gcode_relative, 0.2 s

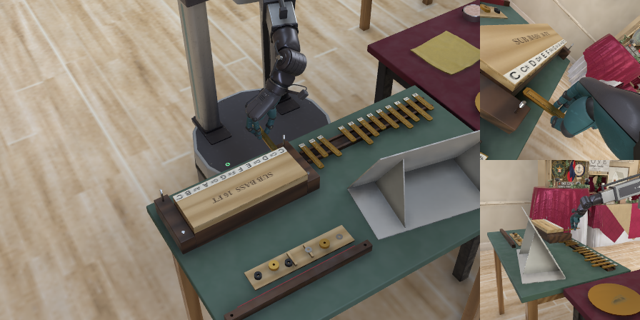R 547 -296 75, 0 -1 -100, 1 -100 1, 13, tips 15 34 122, 23 62 123, 6 62 123, -8 29 64, -17 31 56. Base. Camera 1743 -938 1334, -64 30 -71, 48 87 -7

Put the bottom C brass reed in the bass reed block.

G91 G1 X4.5 Y-0.2 Z0.0 A0.1 B-0.6 C0.0 S0.0
